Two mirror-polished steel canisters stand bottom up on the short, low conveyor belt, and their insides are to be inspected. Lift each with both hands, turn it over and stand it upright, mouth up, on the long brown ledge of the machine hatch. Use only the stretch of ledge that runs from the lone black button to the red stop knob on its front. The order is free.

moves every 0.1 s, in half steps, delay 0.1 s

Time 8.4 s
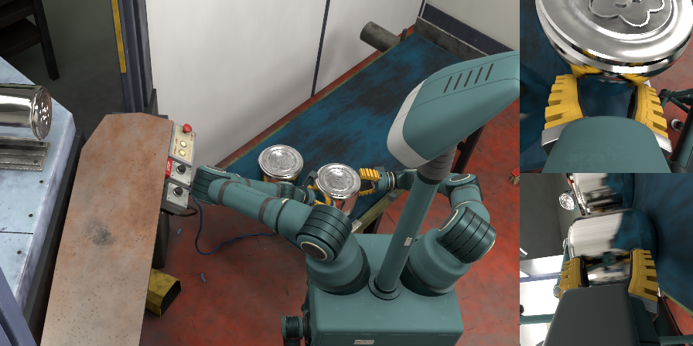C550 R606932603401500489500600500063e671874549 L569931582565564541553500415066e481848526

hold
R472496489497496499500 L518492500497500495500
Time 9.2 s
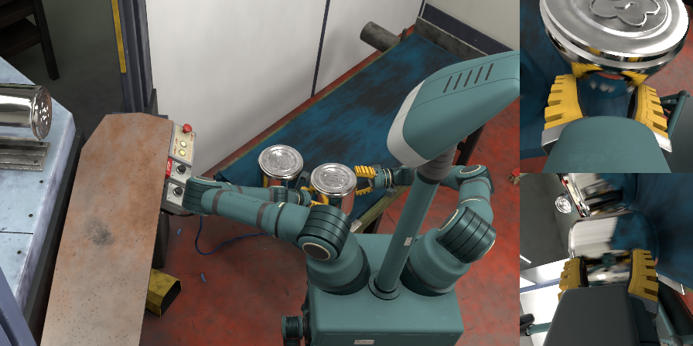C550 R599924598401508486510599486063e680860552 L564924574572554543559483421067e472849511

R436452453475498481500e517436516 L480450467487492464500
R435452451475500481500e508436516 L476450467487492464500e477484447
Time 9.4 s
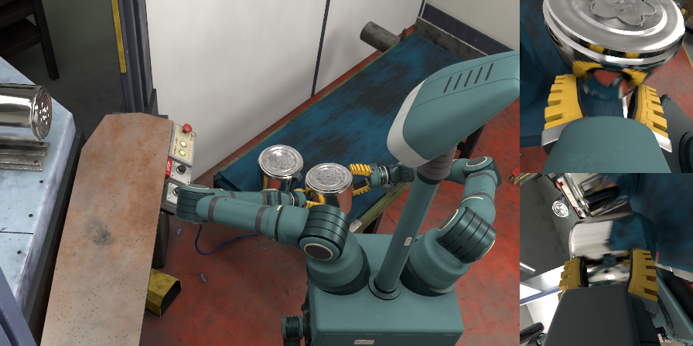C550 R596920595402512485515597480063e681857553 L561921571576549543560475424067e470848507

R432452450477500480500 L474450468486492467500
R431454453476500478500 L471452472486494467500
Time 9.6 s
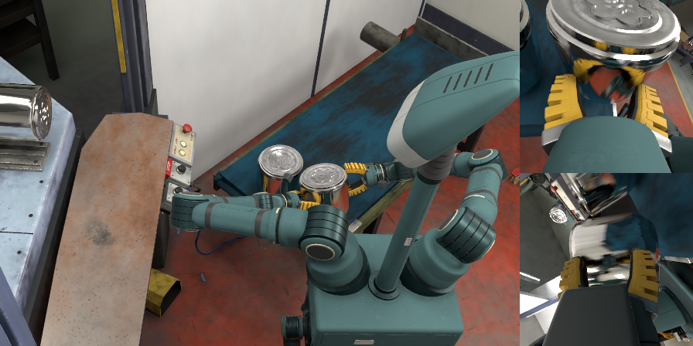C550 R590914590403520485524592469063e683846556 L556915566581540544558461429067e466843497

R430454451474502479500 L469452473485492465500
R428454452476502478500 L467452473484492466500
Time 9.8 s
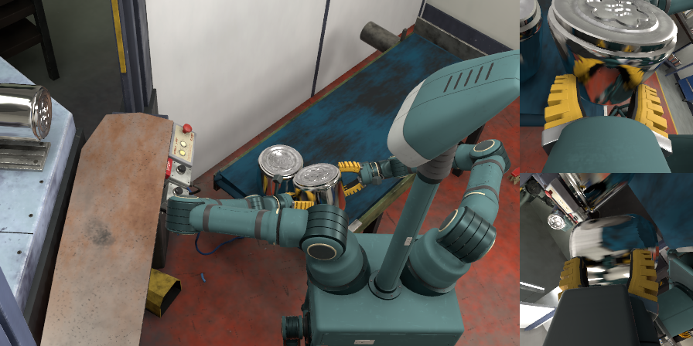C550 R586911588404525484529588462063e682842557 L552912563583534544556453432067e465842494

R428454455476500478500 L466452474484492466500
R424454456474500479500 L463452478484492466500
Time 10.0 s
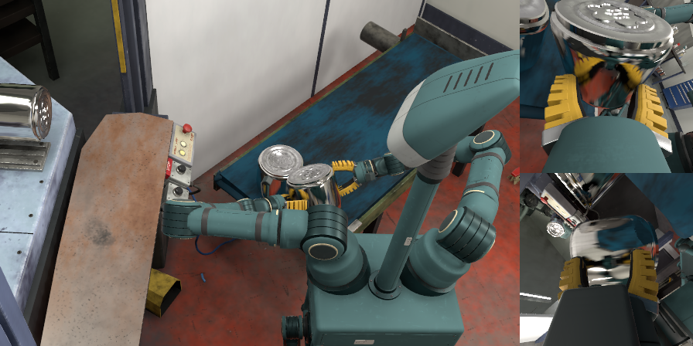C550 R580906584406531484535582454063e680834559 L547907559585527546552442437067e464838489

R427456457474502479500 L462454480485494467500
R424456456473502480500 L458452482482494467500
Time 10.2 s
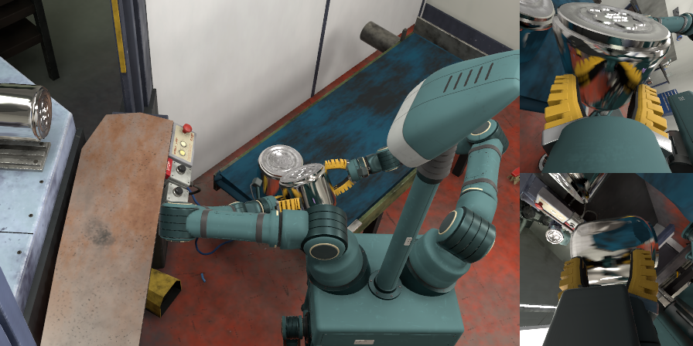C550 R573900580410539482542572444063e673823562 L539902555586518548545430445068e462833482

R423456459471502481500 L459452484482492467500
R424456461471502481500 L460454486481492469500
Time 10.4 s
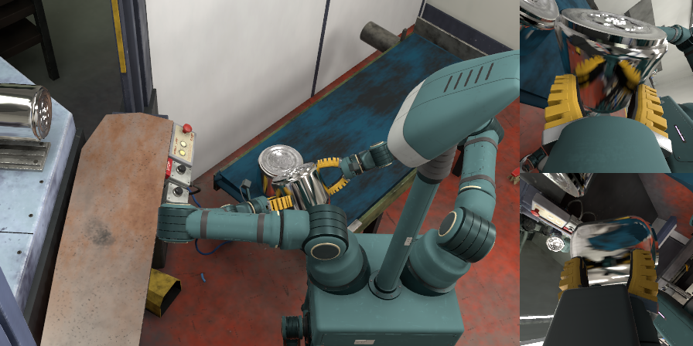C550 R568897577412543480545565438063e669819563 L534898553586513549540423450068e462830480

R423456464471502481500 L458454487481492469500
R423456464472502482500 L456452488481490469500
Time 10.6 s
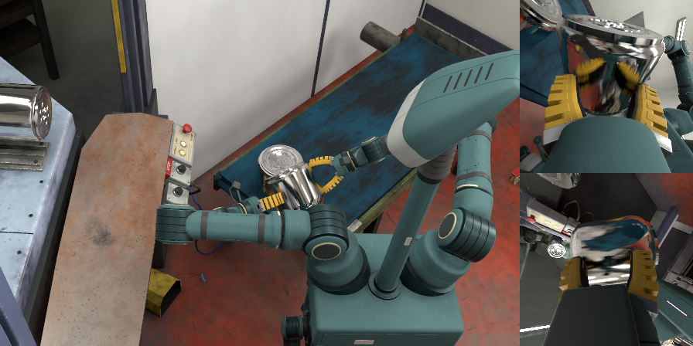C550 R561891574416548476549552430063e657808564 L527893550585506553532414459068e462824475

R421456464470502483500 L455450488479490470500
R421456464468504484500 L455450488478490473500
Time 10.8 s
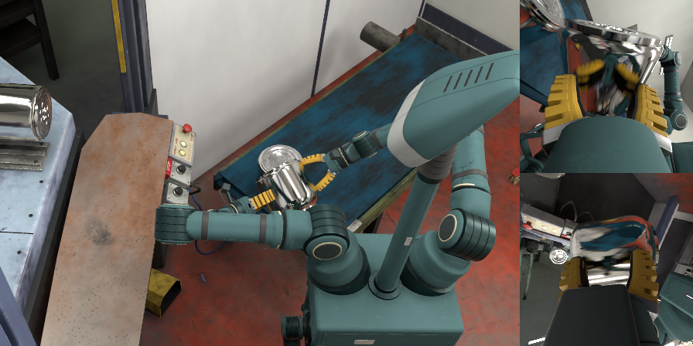C550 R554887571419551472551540424063e648801563 L520889548582502557524408468068e462819472

R421456464467506487500 L454450491478488473500
R424456465467506487500 L454450491476488474500
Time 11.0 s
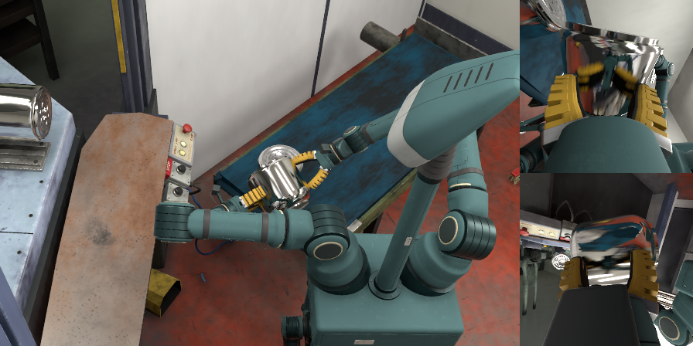C550 R548882569421553468552528419063e640795562 L513884546580500560517404478068e463813469

R424456465467506487500 L453448494475486474500
R422458466466508490500 L451448495474486477500
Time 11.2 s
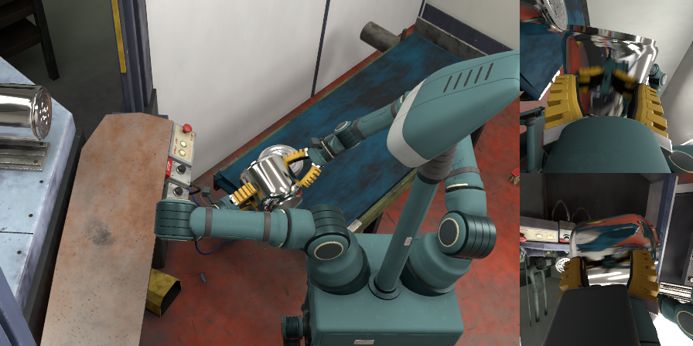C550 R541877566424553463551515415063e632791559 L506879544577500564510401488068e464806467

R422460466467508491500 L453450494474486479500
R423460468465508492500 L454452496473486480500
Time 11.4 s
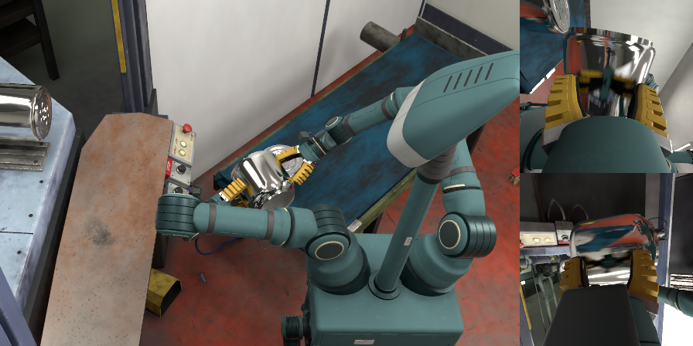C550 R536874564425552460549505413063e629790559 L501876543574501567505400497068e465803467

R422460466465510492500 L452452496471486481500
R422464466465510492500 L452454496470486483500
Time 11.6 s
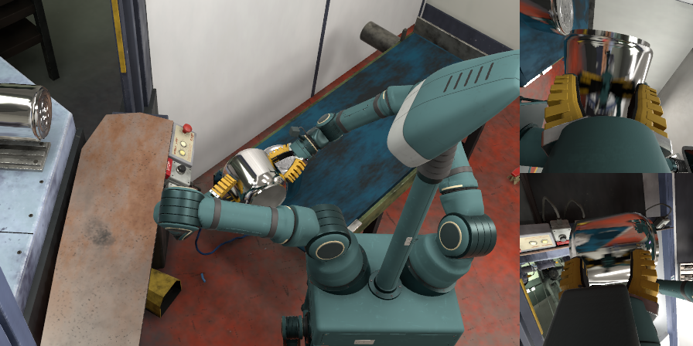C550 R530870562425550456547493412063e623789557 L494871541570504571498400508068e468796466

R422466466463510493500 L452456496471486485500
R422466466464512495500 L452458496469486486500
